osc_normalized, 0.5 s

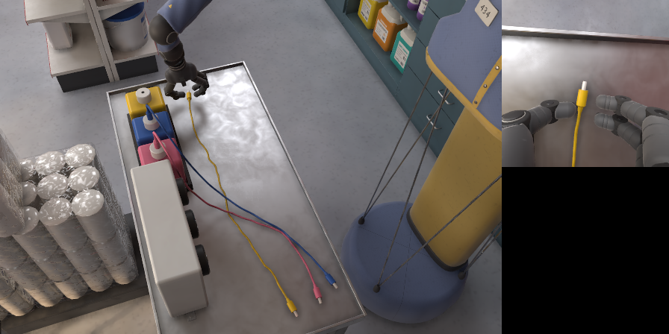R 735 -654 31, -17 -15 -97, -98 15 15, 28, tips 0 -26 158, 15 25 160, -15 25 160. Camera 995 572 1275, -22 -54 -81, -92 38 0

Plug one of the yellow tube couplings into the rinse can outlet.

[0.007, -0.018, -0.140, -0.020, 0.009, -0.194, 0.64, 0.000, 0.000, 0.000, 0.000, 0.000, 0.000, 0.000, 0.000, 0.000]
